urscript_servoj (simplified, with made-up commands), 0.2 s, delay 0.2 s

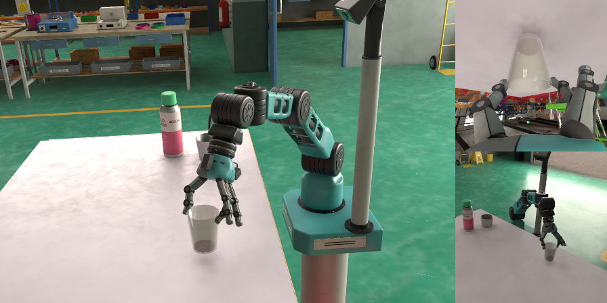R joints -56 42 40 0 62 -90, 417 592 110, 32 48 -82, -83 55 0, 61, tips 0 -42 122, 19 73 118, 0 34 123, -19 71 120. Camera 401 1484 623, -4 -92 -39, -100 6 -4
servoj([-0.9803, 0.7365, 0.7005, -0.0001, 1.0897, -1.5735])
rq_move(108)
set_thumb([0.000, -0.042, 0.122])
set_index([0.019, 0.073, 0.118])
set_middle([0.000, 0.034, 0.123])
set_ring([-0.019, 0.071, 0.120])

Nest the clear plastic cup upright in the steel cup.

servoj([-0.9058, 0.4404, 1.1686, 0.0026, 0.9164, -1.5727])
rq_move(143)
set_thumb([0.000, -0.031, 0.122])
set_index([0.019, 0.072, 0.120])
set_middle([0.000, 0.019, 0.121])
set_ring([-0.019, 0.065, 0.122])
